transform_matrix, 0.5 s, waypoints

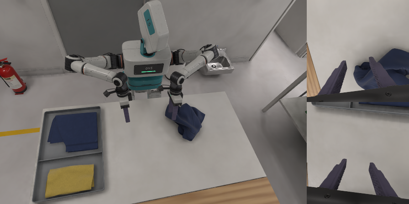R 470 -188 211, 31 9 -95, -95 -1 -31, 61. L 493 88 211, 31 0 -95, -95 0 -31, 61. Base. Camera 1019 -243 1194, -53 20 -83, 19 98 11
right matrix: 0.034 -0.951 0.309 0.470 -0.996 -0.007 0.091 -0.188 -0.084 -0.311 -0.947 0.211; gripper: 0.061
left matrix: -0.001 -0.951 0.309 0.493 -1.000 0.001 0.001 0.088 -0.001 -0.309 -0.951 0.211; gripper: 0.061
base: 0.000 0.000 0.000

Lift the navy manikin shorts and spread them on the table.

right matrix: 0.034 -0.951 0.309 0.470 -0.996 -0.006 0.091 -0.188 -0.084 -0.310 -0.947 0.211
left matrix: 0.015 -0.965 0.263 0.498 -0.997 0.007 0.080 0.092 -0.078 -0.263 -0.961 0.197; gripper: 0.073
